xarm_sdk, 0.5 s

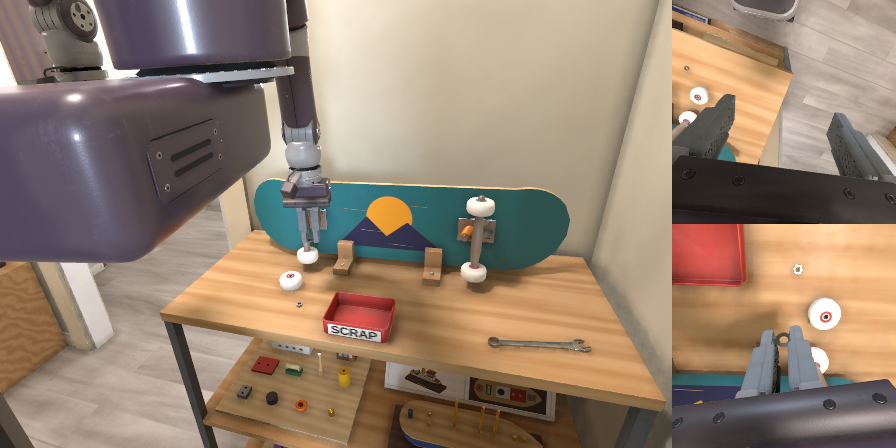R 464 -158 150, -2 0 -100, -5 100 0, 14. L 329 150 351, 0 0 -100, 0 100 0, 94. Base. Camera -231 -328 495, 90 15 -41, 13 -99 -6
right.set_servo_cartesian([463.7, -157.9, 149.9, 179.8, -1.3, -177.3])
right.set_gripper_position(128)
left.set_servo_cartesian([328.9, 149.8, 350.6, 180.0, -0.1, -180.0])
left.set_gripper_position(850)
base.move(0.0, 0.0, 0.0)

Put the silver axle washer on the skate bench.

right.set_servo_cartesian([447.8, -163.2, 34.4, 179.8, -0.7, -176.0])
right.set_gripper_position(85)
left.set_servo_cartesian([327.9, 149.8, 350.7, 179.9, -0.1, -180.0])
base.move(0.0, -0.1, 0.0)
